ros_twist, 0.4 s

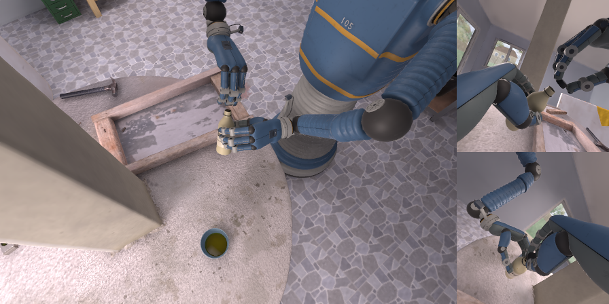R 657 -44 346, 38 39 -84, 8 89 45, 23, tips 27 48 198, 37 98 200, 7 95 199, -22 92 194. L 708 16 237, 63 -70 -33, -73 -41 -54, 57, tips 28 -31 198, 37 -114 200, 7 -115 199, -22 -111 193. Camera 975 443 1100, -22 -35 -91, -83 55 -1

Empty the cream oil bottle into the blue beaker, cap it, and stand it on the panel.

right_twist: {linear: {x: -0.003, y: 0.002, z: 0.003}, angular: {x: 0.00, y: 0.00, z: 0.00}}
right_gripper: {position: 0.008}
right_thumb: {thumb_x: 0.000, thumb_y: 0.000, thumb_z: 0.000}
right_index: {index_x: 0.000, index_y: 0.000, index_z: 0.000}
right_middle: {middle_x: 0.000, middle_y: 0.000, middle_z: 0.000}
right_ring: {ring_x: 0.000, ring_y: 0.000, ring_z: 0.000}
left_twist: {linear: {x: 0.001, y: -0.001, z: -0.001}, angular: {x: 0.00, y: 0.00, z: 0.00}}
left_gripper: {position: 0.043}
left_thumb: {thumb_x: 0.000, thumb_y: 0.000, thumb_z: 0.000}
left_index: {index_x: 0.000, index_y: 0.000, index_z: 0.000}
left_middle: {middle_x: 0.000, middle_y: 0.000, middle_z: 0.000}
left_ring: {ring_x: 0.000, ring_y: 0.000, ring_z: 0.000}
